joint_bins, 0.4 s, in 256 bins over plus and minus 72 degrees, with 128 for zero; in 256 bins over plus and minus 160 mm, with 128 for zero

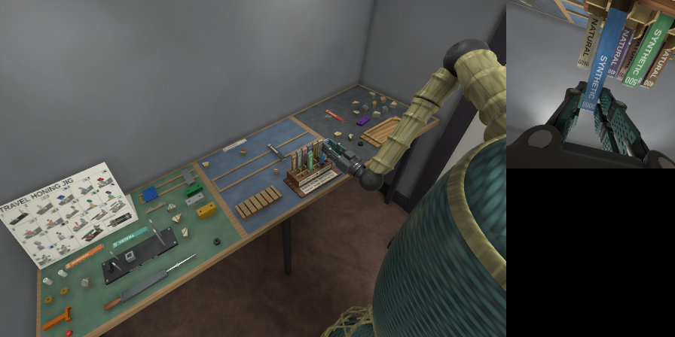R joints 96 54 26 125 -42 96 -43, 655 -354 200, 99 -10 8, 11 99 -1, 24. Torso joints 825. Base. Camera 135 365 954, 60 -37 -71, -61 -78 -11

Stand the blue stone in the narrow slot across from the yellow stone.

126 127 128 126 128 128 129 36 128 128 128 128
